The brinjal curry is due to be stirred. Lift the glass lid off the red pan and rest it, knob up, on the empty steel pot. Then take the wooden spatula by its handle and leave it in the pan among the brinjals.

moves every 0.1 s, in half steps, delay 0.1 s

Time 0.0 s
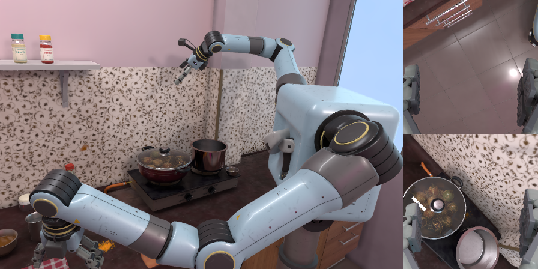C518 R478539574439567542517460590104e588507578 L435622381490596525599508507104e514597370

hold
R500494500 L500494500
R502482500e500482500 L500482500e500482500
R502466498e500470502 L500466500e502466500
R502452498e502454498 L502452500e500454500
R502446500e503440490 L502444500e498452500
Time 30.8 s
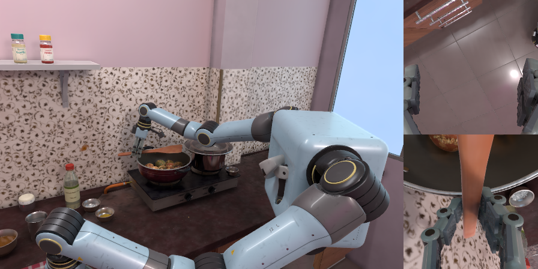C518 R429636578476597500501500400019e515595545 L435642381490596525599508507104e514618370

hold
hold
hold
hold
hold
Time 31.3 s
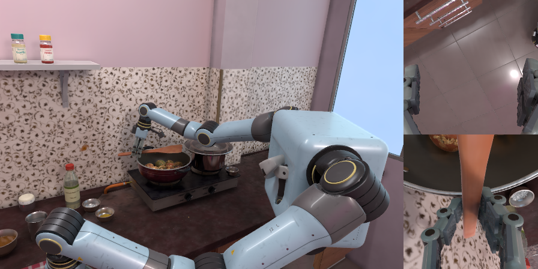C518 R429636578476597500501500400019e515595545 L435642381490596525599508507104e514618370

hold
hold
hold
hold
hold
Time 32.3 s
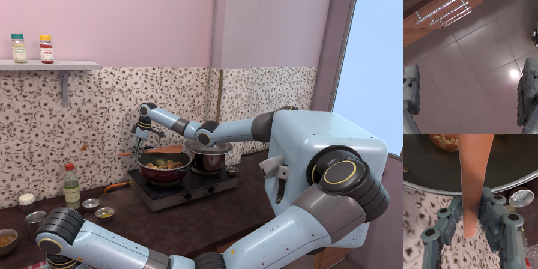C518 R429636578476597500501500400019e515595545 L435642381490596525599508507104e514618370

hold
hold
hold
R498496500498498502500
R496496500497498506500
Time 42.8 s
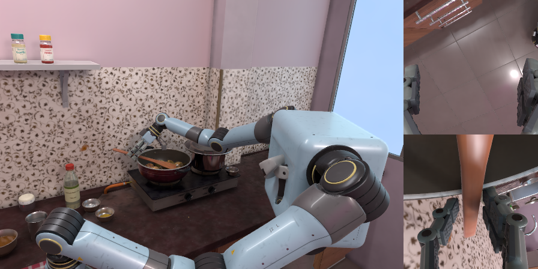C518 R424638577437571469521477405030e530605556 L435642381490596525599508507104e514618370

hold
hold
hold
R502496500
R506488503
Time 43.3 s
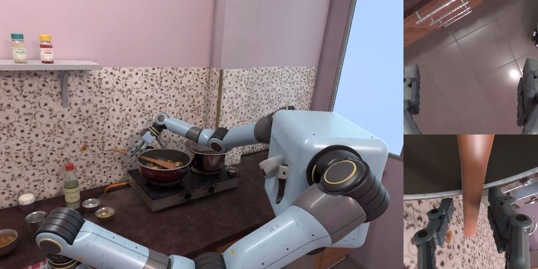C518 R424638577437571469521477405042e529605556 L435642381490596525599508507104e514618370

R509476505
R515462510
R521448512500502500505
R531440510500506500500
R542440499500512500516
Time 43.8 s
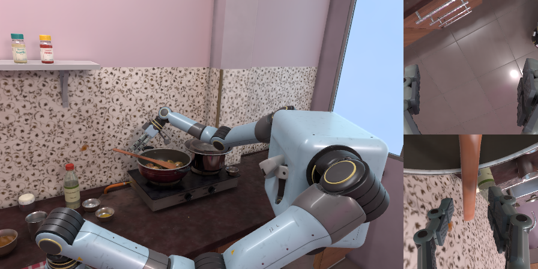C518 R428627579436571470519477405047e534605561 L435642381490596525599508507104e514618370

R558444484500520500500
R567446473500524502516
R572446468498526502500
R568450467498526500514
R560458470498522500500
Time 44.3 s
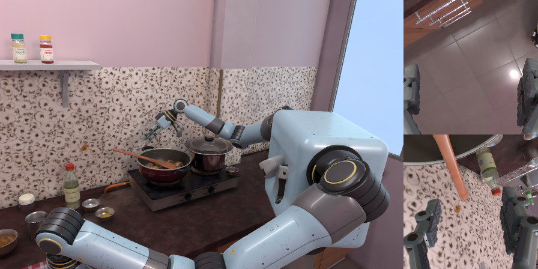C518 R445613573431571486497477403075e558603575 L435642381490596525599508507104e514618370

R547468477498518500505
R532478485498512500500
R517486492
R506494497
hold
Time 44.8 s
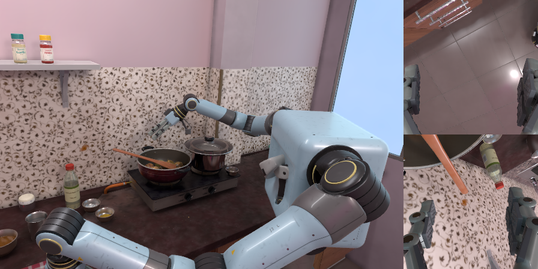C518 R453608569430571492488477404080e568593582 L435642381490596525599508507104e514618370

hold
hold
hold
hold
hold
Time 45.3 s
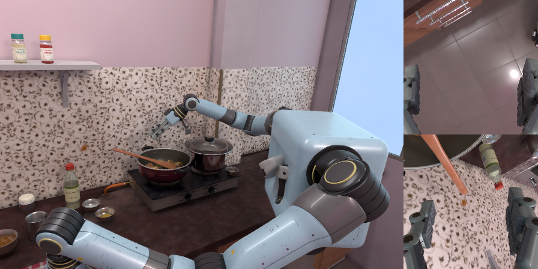C518 R453608570430571492488477404080e568593582 L435642381490596525599508507104e514618370

hold
hold
hold
hold
hold
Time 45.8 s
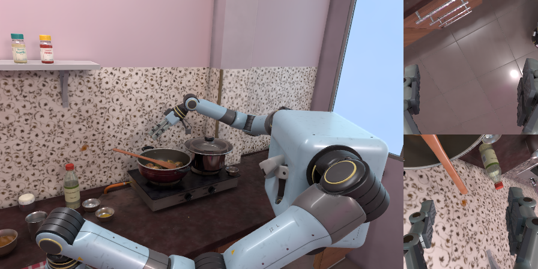C518 R453608570430571492488477404080e568593582 L435642381490596525599508507104e514618370

hold
hold
hold
hold
hold
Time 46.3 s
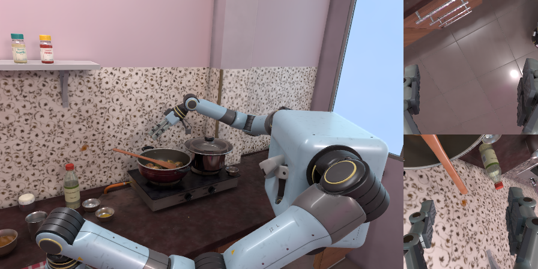C518 R453608570430571492488477404080e568593582 L435642381490596525599508507104e514618370

hold
hold
hold
hold
hold
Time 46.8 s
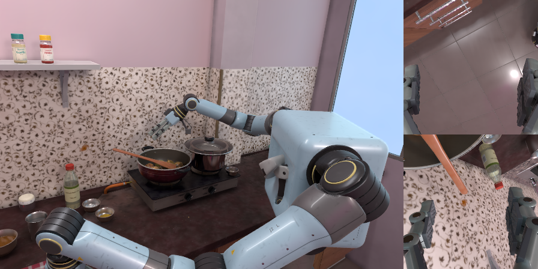C518 R453608570430571492488477404080e568593582 L435642381490596525599508507104e514618370

hold
hold
hold
hold
hold
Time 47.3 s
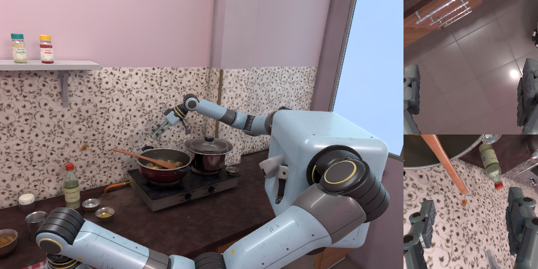C518 R453608570430571492488477404080e568593582 L435642381490596525599508507104e514618370

hold
hold
hold
hold
hold
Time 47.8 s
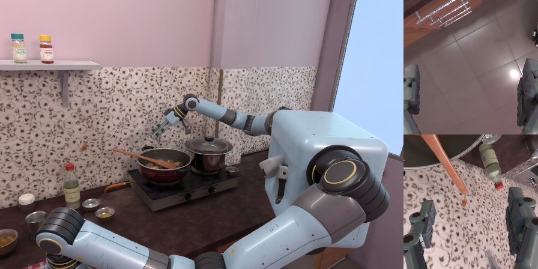C518 R453608570430571492488477404080e568593582 L435642381490596525599508507104e514618370

done
